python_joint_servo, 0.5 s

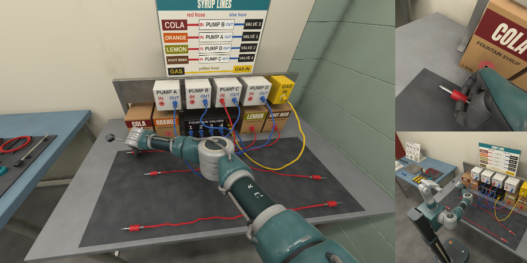R joints 75 -10 -94 49 51 -52 76, 646 247 0, -5 26 -96, 100 4 -4, 3, tips 18 33 106, 18 59 108, 6 43 71, -10 40 63, -21 40 57. Torso joints 599. Base. Head -6 41. Camera 137 -9 568, 75 -8 -66, -10 -99 0
arm.servo_j([1.311, -0.174, -1.645, 0.861, 0.895, -0.908, 1.331])
arm.gripper.move(0.003)
arm.move_thumb(0.018, 0.033, 0.106)
arm.move_index(0.018, 0.059, 0.108)
arm.move_middle(0.006, 0.043, 0.071)
arm.move_ring(-0.010, 0.040, 0.063)
arm.move_little(-0.021, 0.040, 0.057)
torso.move(0.599)
base.move(0.000, 0.000, 0.000)
head.move(-0.104, 0.716)

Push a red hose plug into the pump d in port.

arm.servo_j([1.369, -0.077, -1.633, 1.122, 0.864, -1.035, 1.455])
arm.gripper.move(0.000)
arm.move_thumb(0.020, 0.055, 0.093)
arm.move_index(0.023, 0.037, 0.092)
arm.move_middle(0.006, 0.043, 0.066)
arm.move_ring(-0.010, 0.040, 0.059)
arm.move_little(-0.021, 0.041, 0.053)
head.move(-0.104, 0.717)
